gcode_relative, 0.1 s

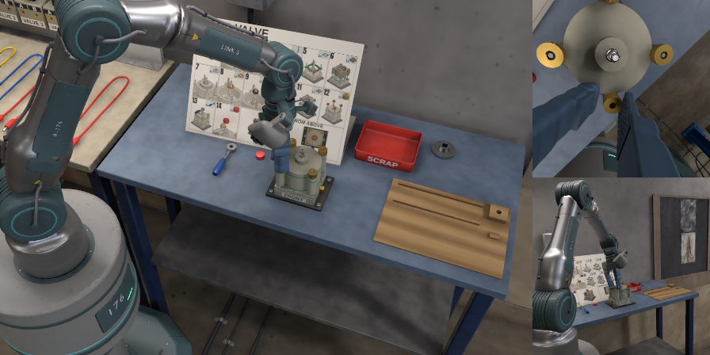R 445 324 112, 10 -18 -98, 47 -86 20, 28. Base. Camera 730 -508 1055, -24 62 -75, 94 35 -1

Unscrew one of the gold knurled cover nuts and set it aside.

G91 G1 X0.2 Y-0.5 Z0.0 A-0.3 B-0.2 C-0.4 S28.7
